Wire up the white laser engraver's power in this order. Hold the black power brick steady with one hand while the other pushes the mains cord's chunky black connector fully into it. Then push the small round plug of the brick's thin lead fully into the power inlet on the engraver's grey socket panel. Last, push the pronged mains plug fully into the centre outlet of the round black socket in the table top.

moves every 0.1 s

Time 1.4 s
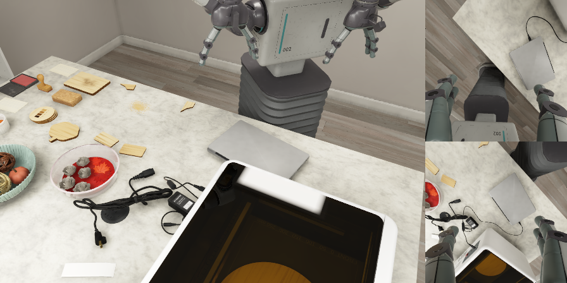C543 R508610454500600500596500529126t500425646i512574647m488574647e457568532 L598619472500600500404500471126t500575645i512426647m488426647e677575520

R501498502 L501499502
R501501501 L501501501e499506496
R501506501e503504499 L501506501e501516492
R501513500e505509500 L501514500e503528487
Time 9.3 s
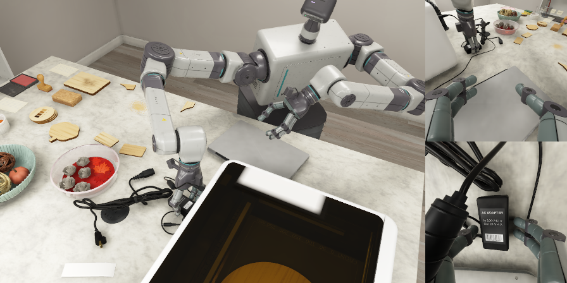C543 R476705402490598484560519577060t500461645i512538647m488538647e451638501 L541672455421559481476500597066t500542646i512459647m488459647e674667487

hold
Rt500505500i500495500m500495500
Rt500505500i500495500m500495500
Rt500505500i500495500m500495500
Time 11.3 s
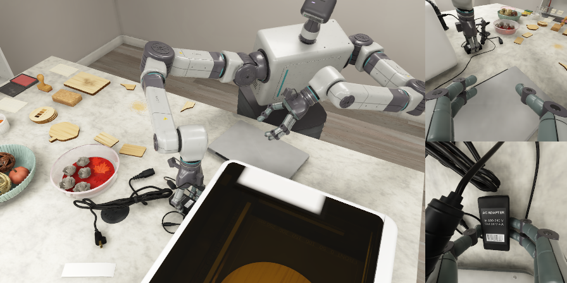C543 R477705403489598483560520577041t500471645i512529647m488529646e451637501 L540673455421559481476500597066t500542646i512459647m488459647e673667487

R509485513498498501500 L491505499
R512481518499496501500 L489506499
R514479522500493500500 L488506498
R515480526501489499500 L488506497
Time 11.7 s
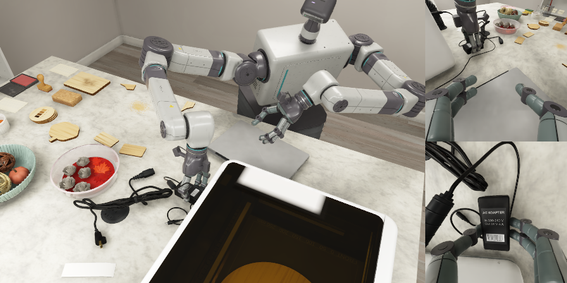C543 R481699409490598481556521580041t500471645i512529647m488529646e450635507 L536676454421559481476500597066t500542646i512459647m488459647e669668486

R514483528502486499500 L487507497
R512488530502481500500 L487507497
R511492531501477500500 L487508497
R509494531501475500500 L488507497
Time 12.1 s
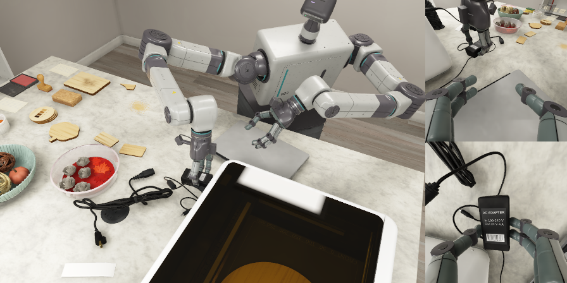C543 R487695421496598481530520593041t500471645i512529647m488529647e448634516 L529680452422559481476500597066t500542646i512459647m488459647e664669485

R509496531501475500500 L488507498
R509498531500475501500 L488507498
R509501530500477501500 L488507497
R510505528500480500500 L488507497
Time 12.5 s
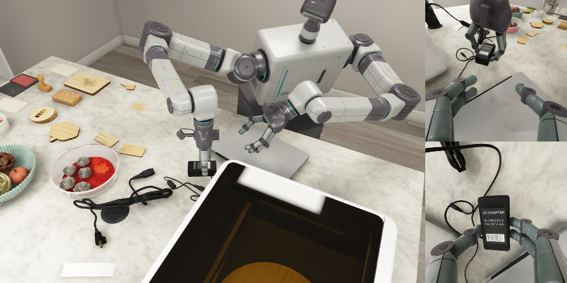C543 R491695433502598480497520598041t500471645i512529647m488529647e448632528 L524683450422559481476500597066t500542646i512459647m488459647e659670484

R511510528501483500500 L488507497
R511513525500487500500 L487507497
R509514522500490500500 L488506497
R506513515500493500500 L488506498
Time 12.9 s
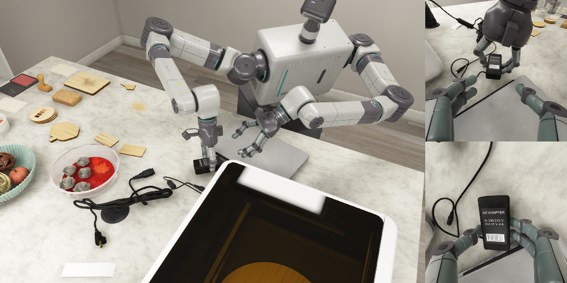C543 R495702442505598481479520596041t500471645i512529647m488529647e448632535 L519687448421559481476500597066t500542646i512459647m488459647e654672484

R504510509500496500500 L490506498
R502507505 L492504499
R501503502 L496502499
L498500501
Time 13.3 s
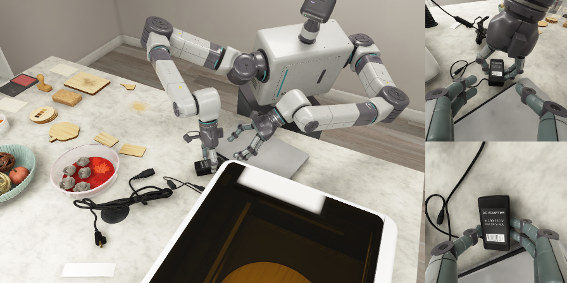C543 R496705443506598481477520595041t500471645i512529647m488529647e448632536 L516689448422559481476500597066t500542646i512459647m488459647e651673484

hold
R501499502
hold
Rt500520494i500483496m500483496 Lt500498500i500502500m500502500
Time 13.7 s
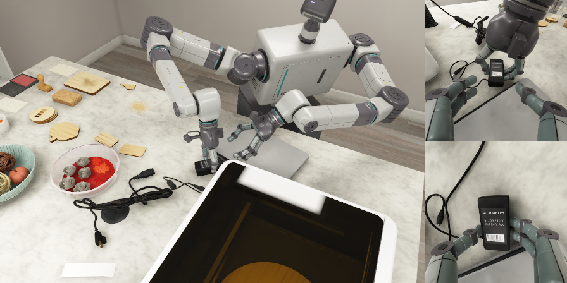C543 R496705443506598481477519595041t500471645i512529647m488529647e448632536 L515689448421559481476500597066t500542646i512459647m488459647e650673484

R500499501t500507499i500494499m500494499 Lt500496499i500503499m500503499
Rt500499500i500501500m500501500 Lt500498500i500502500m500502500
Rt500499500i500501500m500501500
Rt500499499i500502500m500502500
Rt500499500i500502500m500502500
Rt500495500i500506500m500506500
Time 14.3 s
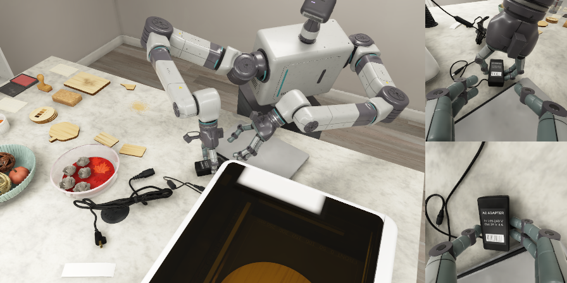C543 R496705443506598481477519595047t500467645i512531647m488531647e448632536 L515689448421559481476500597062t500540646i512461647m488461647e650673484

Rt500492500i500507500m500507500
Rt500494500
hold
Rm500501500
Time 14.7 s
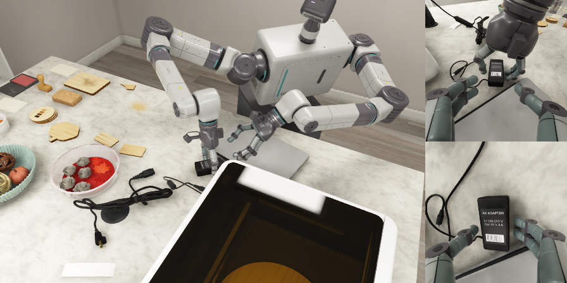C543 R496705443506598481477519595060t500461645i512538647m488538647e448632536 L515689448421559481476500597062t500540646i512461647m488461647e650673484

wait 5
R500497502
R499493502 L498500501
R496488502t500503500i500497500m500497500 L493503500
R492483501500499500500t500508500i500495500m500495500 L486508498
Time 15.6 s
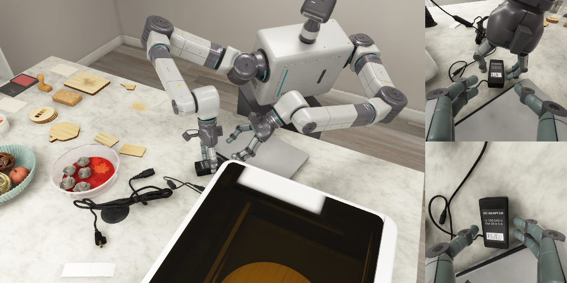C543 R494703443506598481477519595057t500462645i512537647m488537647e448631537 L513690447421559481476500597062t500540646i512461647m488461647e649673484

R488480500501499500500t500505500i500495500m500495500 L480511497
R481481500502498501500t500505500i500495500m500495500 L476514496
R474483500503497501500t500505500i500495500m500495500 L474516496
R466487500504495502500t500501500i500499500m500499500 L477516496
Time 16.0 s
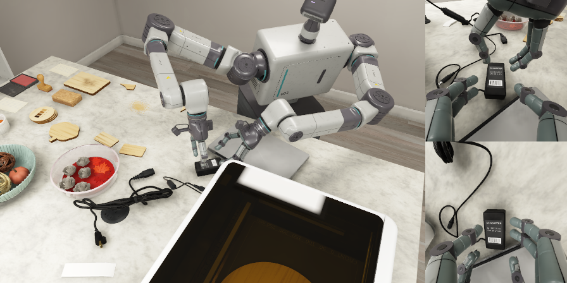C543 R485696443505599485473516595045t500469645i512531647m488531647e449631540 L503697445421559481476500597062t500540646i512461647m488461647e639675485

R462490499504494502500t500507499i500494499m500494499 L481515497
R459492499505493503500t500502500i500497500m500497500 L486515497
R457492498505493503500t500506499i500495499m500495499e497505494 L490515499t500497500i500503500m500503500e488502502
R459494497505494503500t500499500i500500501m500500501 L494511502t500495500i500505500m500505500e494486499
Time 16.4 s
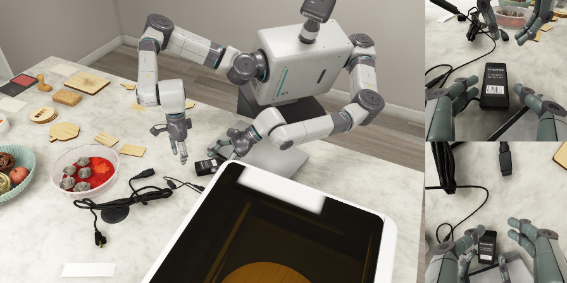C543 R468693442503600492464509593036t500474645i512527646m488527646e448631540 L498704444421559481476500597059t500539646i512463647m488462647e632678486

R462496496504495502500i500501500m500501500 L497507501i500505500m500505500e498474498
R465498495503496502500i500501500 L500503500t500495500i500505500m500505500e498480499
R467499494502496502500 Lt500495500i500505500m500505500
R468501493502497502500 Lt500494500i500505500m500505500
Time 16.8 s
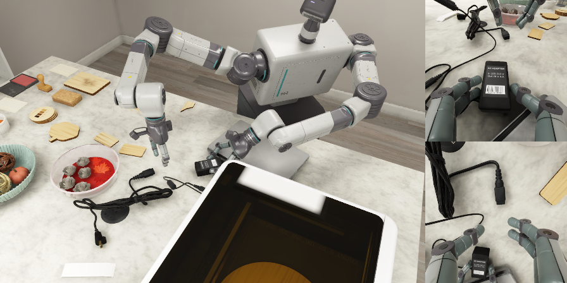C543 R453693440502600497458504591039t500472645i512528646m488528646e447632537 L497705444422559481476500597048t500532646i512468647m488466647e632669485

R469501492502497502500 Lt500494500i500506500m500505500
R473501493502498501500 Lt500494500i500506500m500505500
R477500494502498501500 Lt500499500i500501500m500506500
R484499496 Lt500500499
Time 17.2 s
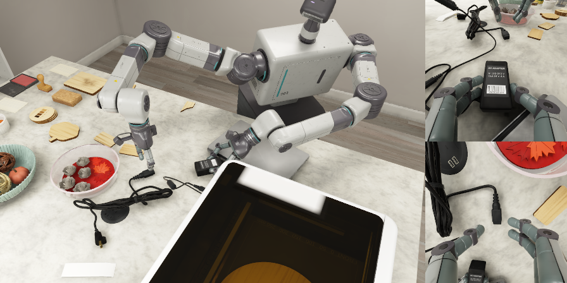C543 R443694437501600500455500589039t500471645i512528646m488528646e447634533 L497705444421559481476500597045t500531646i512470647m488469647e632670485

R489499498500499501500 Li500500499m500506499
R495498500 Lm500506499
Lm500506500
Lt500499500
Lt500495499i500503500m500504499
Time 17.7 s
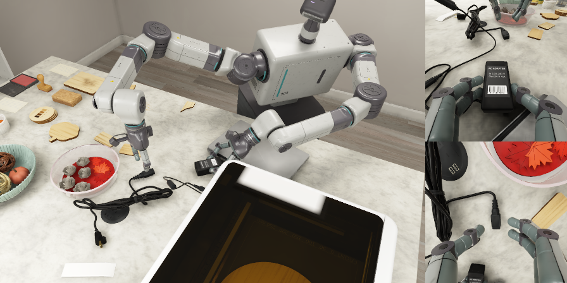C543 R440694436500600500455500589039t500471645i512528646m488528646e447634531 L497705444421559481476500597045t500532646i512470646m488472647e632670485

Lt500484496i500511498m500512497
Lt500474491i500519495m500519494
Lt500471490i500521494m500522493
R501499501 Lt500472490
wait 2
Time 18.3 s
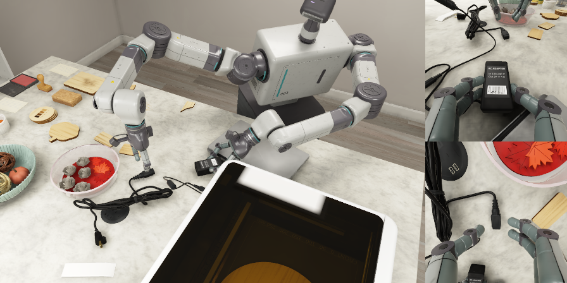C543 R440695436500600500455500589039t500471645i512528646m488528646e447634531 L497705444421559481476500597040t500530645i512472646m488473646e632670485

hold
R501502501
R501508501
R500515501
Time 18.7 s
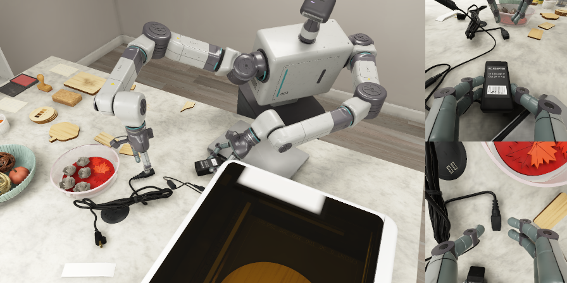C543 R440697436500600500455500589039t500471645i512528646m488528646e446634531 L497705444421559481476500597040t500530645i512472646m488473646e632670485

R500519501
R501519501
R501517501
R501512501
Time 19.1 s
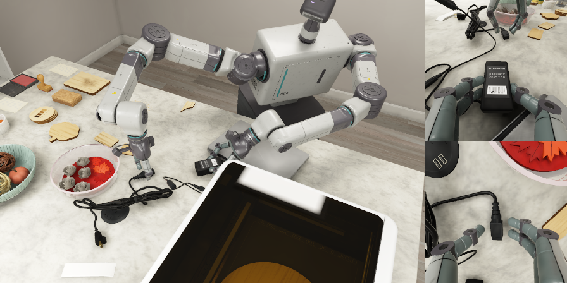C543 R440705436500600500455500589039t500471645i512528646m488528646e446636531 L497705444421559481476500597040t500530645i512472646m488473646e632670485

R500507502
hold
hold
R501498501
Rt500504500i500495500m500495500
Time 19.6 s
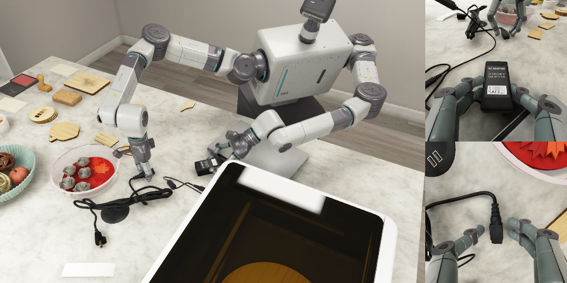C543 R440707436500600500455500589039t500471645i512528646m488528646e446636530 L497705444421559481476500597040t500530645i512472646m488473646e632670485

hold
hold
Rt500504500i500495500m500495500
hold
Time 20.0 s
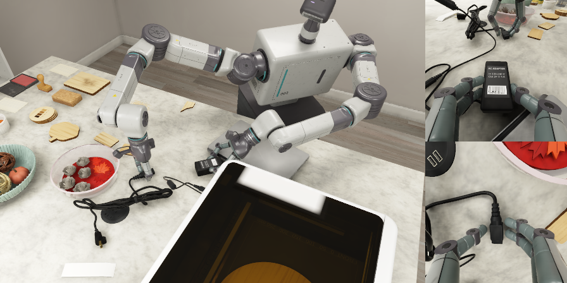C543 R440707436500600500455500589028t500477645i512522646m488522646e446636530 L497705444421559481476500597040t500530645i512472646m488473646e632670485

Rt500504500i500495500m500496500
Rt500504500i500495500m500495500
Ri500495500
Rt500501500i500501500m500495500
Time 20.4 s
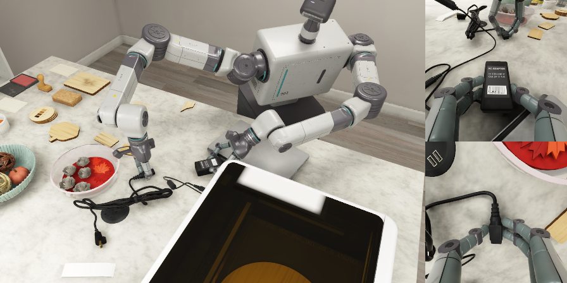C543 R440707436500600500455500589021t500480645i512518647m488518647e446636530 L497705444421559481476500597040t500530645i512472646m488473646e632670485

Rt500504499i500497499m500497499
Rt500514495i500489496m500490496
Rt500523490i500482493m500483493
Rt500525488i500480492m500481492
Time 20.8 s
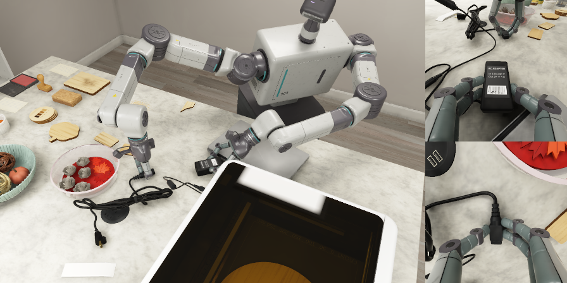C543 R440707436500600500455500589017t500482645i512517646m488517646e446636530 L497705444421559481476500597040t500530645i512472646m488473646e632670485

Rm500480491
Ri500480492
hold
Rm500480492
hold
R502497503
